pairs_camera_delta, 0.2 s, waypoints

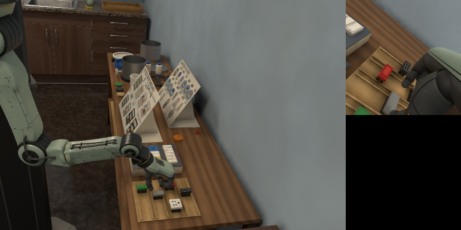R -53 288 1224, -9 86 50, 97 -5 26, 32, tips 20 21 148, 20 91 150, 8 52 89, -13 49 80. Base. Camera 927, 12 -86 -49

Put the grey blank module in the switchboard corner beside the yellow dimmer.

position x=-2 y=+8 z=+4 grip=-1 thumb thumb_x=+0 thumb_y=-1 thumb_z=+0 index index_x=+0 index_y=+0 index_z=+0 middle middle_x=+0 middle_y=+0 middle_z=+0 ring ring_x=+0 ring_y=+0 ring_z=-1 | base forward=+0 left=+0 turn_left=+0.0
